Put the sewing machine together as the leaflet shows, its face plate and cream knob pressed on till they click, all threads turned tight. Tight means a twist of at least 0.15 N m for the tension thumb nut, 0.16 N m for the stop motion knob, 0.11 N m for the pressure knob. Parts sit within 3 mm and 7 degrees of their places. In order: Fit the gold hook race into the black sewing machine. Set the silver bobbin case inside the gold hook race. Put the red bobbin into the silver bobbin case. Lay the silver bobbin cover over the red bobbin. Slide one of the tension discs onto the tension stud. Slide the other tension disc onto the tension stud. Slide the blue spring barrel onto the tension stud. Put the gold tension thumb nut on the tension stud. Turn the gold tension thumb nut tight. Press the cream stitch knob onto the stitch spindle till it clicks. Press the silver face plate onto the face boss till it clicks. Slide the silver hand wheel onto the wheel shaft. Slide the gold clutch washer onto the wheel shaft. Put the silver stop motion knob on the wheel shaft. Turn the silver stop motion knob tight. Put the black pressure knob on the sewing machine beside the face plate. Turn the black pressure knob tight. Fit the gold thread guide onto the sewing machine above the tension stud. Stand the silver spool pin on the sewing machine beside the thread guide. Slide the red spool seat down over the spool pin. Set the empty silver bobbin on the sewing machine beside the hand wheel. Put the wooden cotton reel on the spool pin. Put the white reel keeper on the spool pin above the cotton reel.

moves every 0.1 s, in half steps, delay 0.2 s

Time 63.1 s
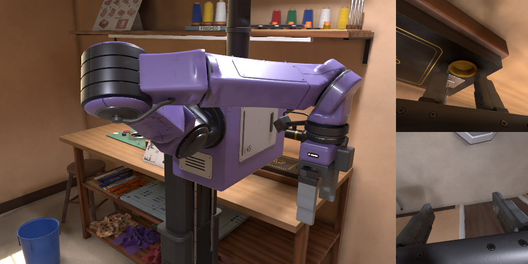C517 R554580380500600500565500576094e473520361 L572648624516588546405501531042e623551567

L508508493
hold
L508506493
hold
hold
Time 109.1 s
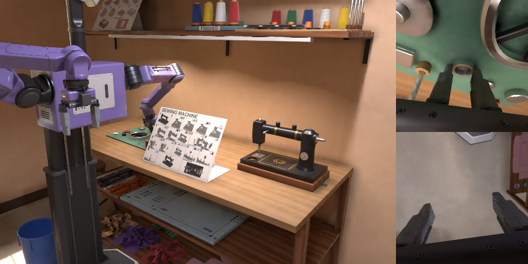C517 R410580504500600500564500576094e328520484 L439660765516589542406500535031e474557694

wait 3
L500494500
L500484500
L500464500
L497444498500502500500
L488422489500506500500
L478402476497512500500
L463388459497520500500
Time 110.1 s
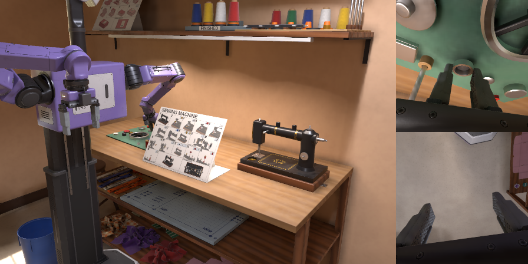C517 R410580504500600500564500576094e328520484 L438654765516589542406500535031e477555692

L448378446497526500500
L439372436498530499500
L435368430500532500500
L433370429500534500500
L438378433501532498500
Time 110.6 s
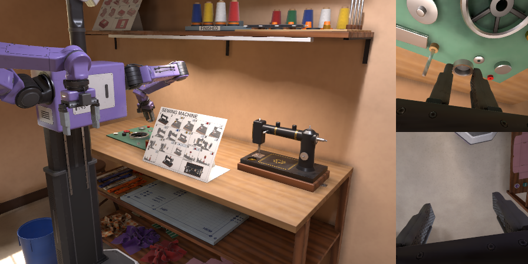C517 R410580504500600500564500576094e328520484 L430632756521590539412500548031e481552688

L450400444501528498500
L462426458500520497500
L477456475498514499500
hold
L496492495
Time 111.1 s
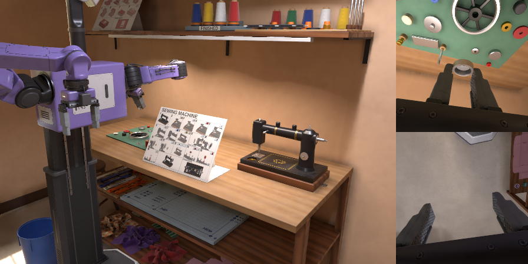C517 R410580504500600500564500576094e328520484 L419611744529589534423500564031e479551690

hold
hold
hold
B502500500
B509500500
B519500501
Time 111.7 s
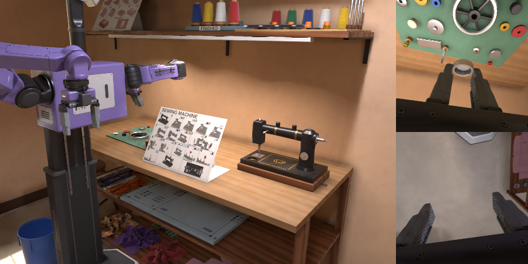C517 R410580504500600500564500576094e329520484 L419610744529590534424501565031e479552690

B530500502
B540500502
B549500502
B556500502
B562500503
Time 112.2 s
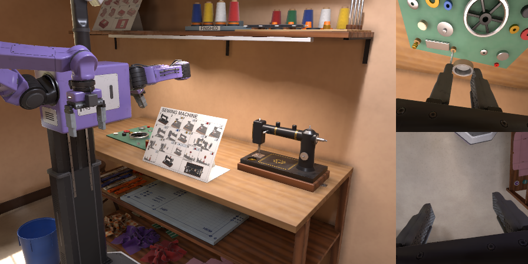C517 R421579495500600500564500577094e342520473 L429610735529590534424501565031e491552680

B567500503
B570500504
B572500504
B572500504
B570500503
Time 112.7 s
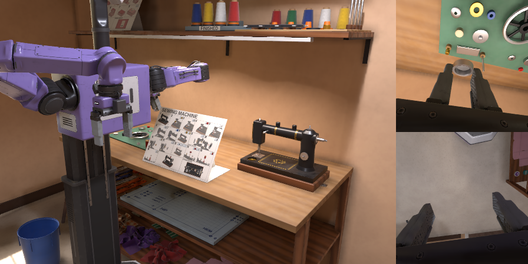C517 R448580474500600500563500577094e369520451 L453610714529589534423501564031e517552659

B566500503
B561500503
B555500503
B548500502
B539500502
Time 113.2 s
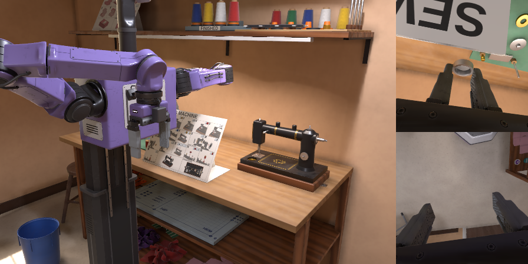C517 R476580453500600500563500578094e396520429 L479610692528590534423500563031e542552639

L496500502 B529500501
B519500501
B509500500
B506500500
B512500499
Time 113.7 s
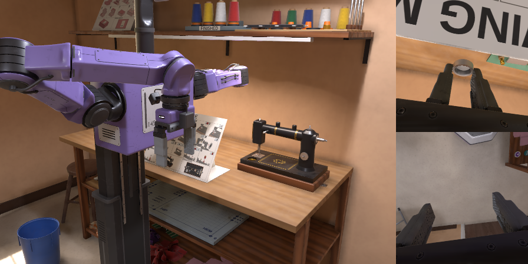C517 R489580442500600500562500578094e408520421 L491610682528590535422500563031e552552631

B523500498
B534500498
B544500498
B552500498
B558500498
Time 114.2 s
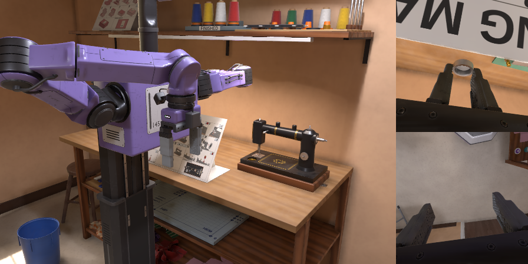C517 R496579437500600500562500578094e418520413 L499610676529589534422501563031e562552622

B564500498
B568500497
B571500497
B572500497
B572500497
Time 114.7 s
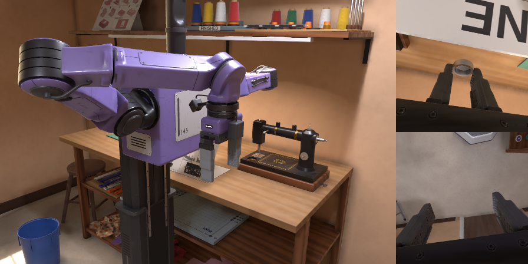C517 R520579416500600500563500578094e442520392 L525610656529590534423501564031e589552601

B569500497
B565500497
B559500497
B553500497
B545500498
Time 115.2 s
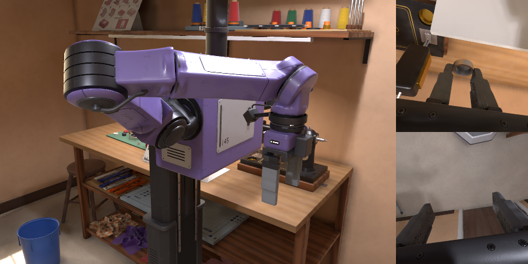C517 R548580392500600500564500577094e468520370 L554610632529590534423500564031e617552578

B536500498
B526500499
B516500499
hold
hold
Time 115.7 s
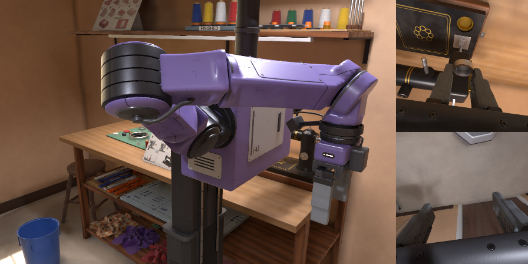C517 R562580379500600500564500577094e481520360 L571609619529590534424500565031e630552566

hold
hold
hold
hold
hold
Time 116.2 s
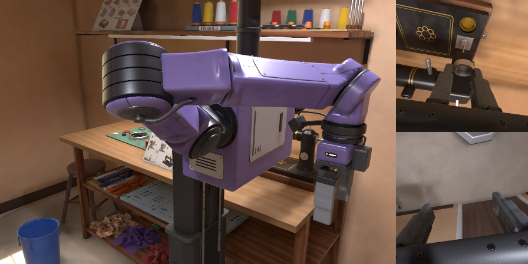C517 R562580380500600500564500577094e481520360 L571610619529590534424501565031e630552566

hold
L494516501500500500509
L492534501
L486568502
L479596504500498500500
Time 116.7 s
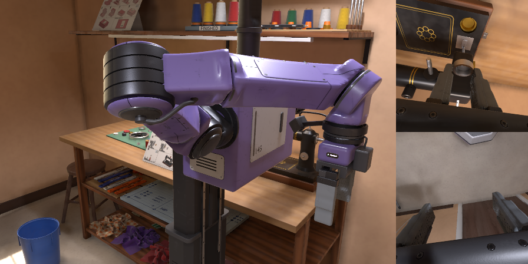C517 R562580379500600500564500577094e481520360 L570611619529590534424500565031e630552566

L478618506
L481624508
L497614510502498501500
L517598513
L531578516
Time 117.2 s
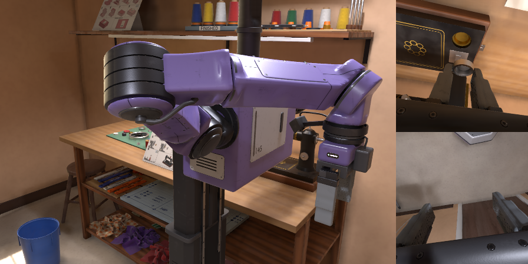C517 R562580380500600500564500577094e481520360 L567632621530589534424501565031e624555572

L536562515
L527544511
L518530506
L508516503
hold
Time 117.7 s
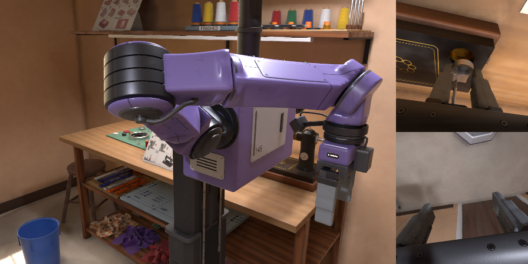C517 R562580379500600500564500577094e481520360 L572644623529589535423500564031e623557572

L500502500
hold
hold
L498504499
L500510500501498498500
L500514500
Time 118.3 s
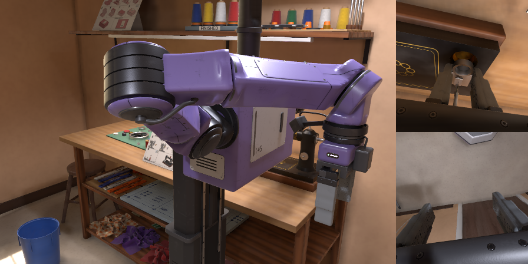C517 R562580379500600500564500577094e481520360 L573645623529589535423500564031e623557572

L500516500
hold
hold
hold
L501502498500500500513
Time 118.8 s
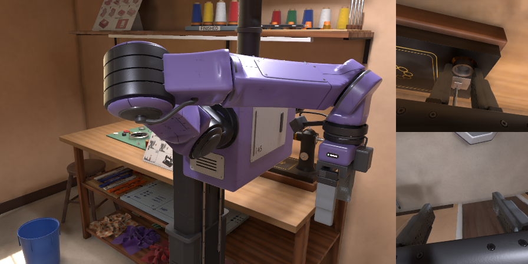C517 R562580379500600500564500577094e481520360 L572648623529589535423500564031e622557573

hold
hold
L500500500
L498498499
L494492498
L489480494
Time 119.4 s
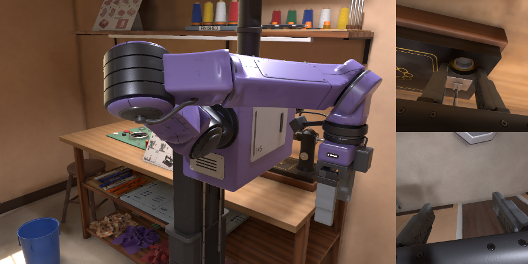C517 R562580379500600500564500577094e481520360 L573648623529589535423500564044e622557573

L479464491
L469446488500498500500
L456424499498490503500
L445406513497480508500
L432388536496466512500
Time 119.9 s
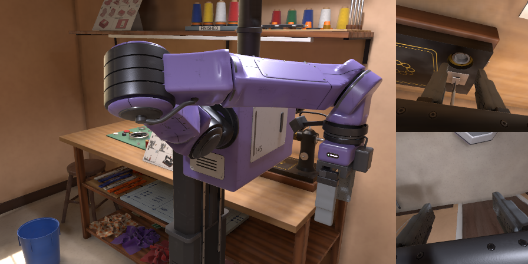C517 R562580379500600500564500577094e481520360 L567639622528589535421500562044e623557573

L423376554496454515497
L415362571497444518500
L411356580500440520497
L407350582501436521500
L406350584506434522497
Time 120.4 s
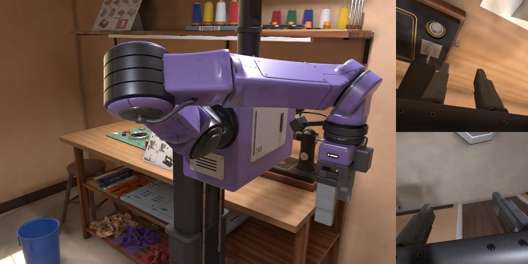C517 R562580379500600500564500577094e481520360 L554617632508592538407493537039e623555573

L403350584509434522500
L404360585511434521500
L410394588508432516500
L424438590504432511500
L442506592495430504500e409508544
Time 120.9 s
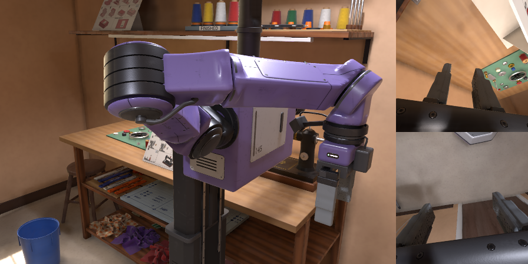C517 R562580379500600500564500577094e481520360 L535590648478589539402479494036e614553578

L467562593488428499500e395516538
L498608584485428496500e397528532
L531632572487428497500e405530525
L568638552493434500500e435540513
L602634535500440503500
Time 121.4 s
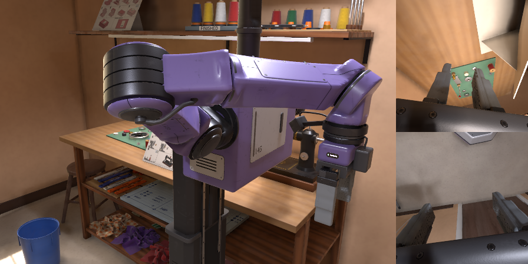C517 R562580380500600500564500577094e481520360 L529598665463591518416476451036e595556586

L631620517508450503500
L650606501513460503500
L663588488519468502500
L670572479521474499500
L673558468524478498500
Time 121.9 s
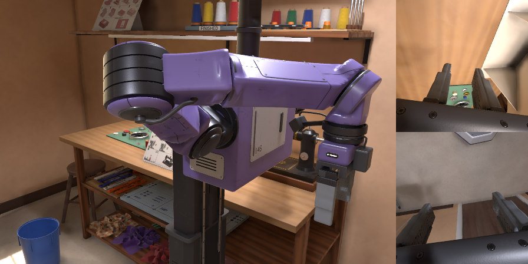C517 R562580379500600500564500577094e481520360 L553622669458590508437477425036e599563584

L673546461525482494500
L670536456526486492500
L661528454524488491500
L634520459519492492500
L600512468515494494500
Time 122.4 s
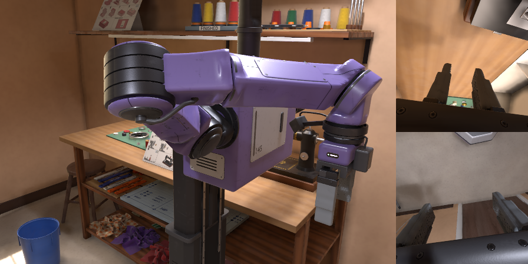C517 R562580379500600500564500577094e481520360 L586631662459589518447493415036e622556573

L560506481
hold
hold
hold
hold
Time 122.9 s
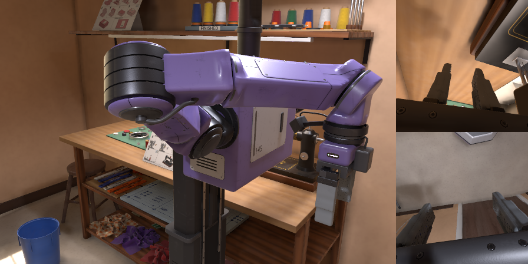C517 R562580379500600500564500577094e481520360 L599633658461589523449500414036e628551568

hold
L500500500 B495500500
B487500500
B477500501
B468500501
B459500502
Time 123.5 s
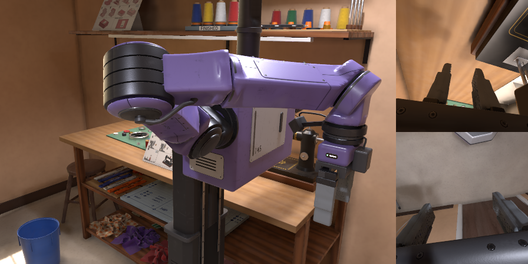C517 R559580382500600500564500577094e477520363 L596632661461589523449500414036e624551571

B451500502
B444500502
B438500502
B433500502
B430500502
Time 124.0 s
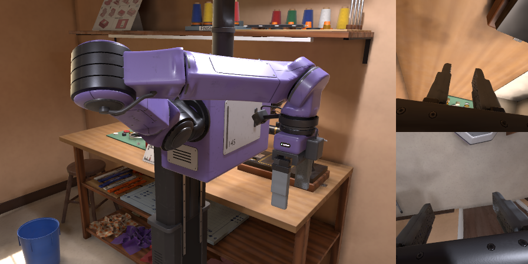C517 R542580397500600500564500577094e458520379 L577633676461589523450500414036e604552589

B428500502
B427500502
B427500502
B429500502
B433500502
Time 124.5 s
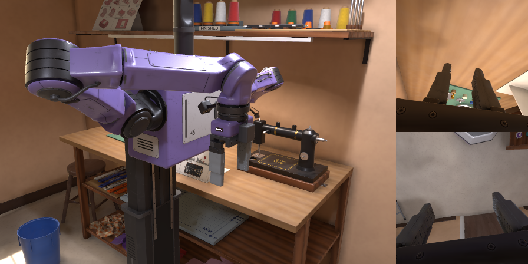C517 R514580421500600500563500577094e430520402 L548633700461589523450500413036e575552613

B437500502
B443500502
B450500501
B458500501
B466500501
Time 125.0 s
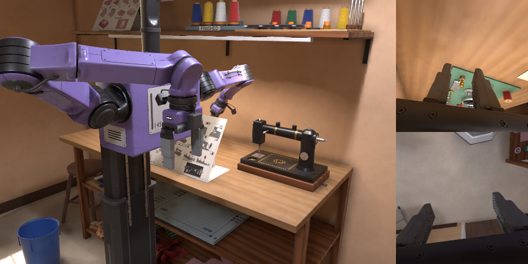C517 R489579442500600500563500578094e406520422 L521633721461589522451500413036e550552633

B474500501
B484500500
B493500500
B494500499
B487500499
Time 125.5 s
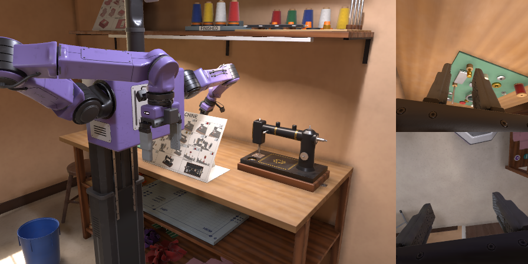C517 R478579451500600500563500578094e397520429 L509633731461589522451500413036e540552641

B477500499
B467500499
B457500499
B449500498
B443500498
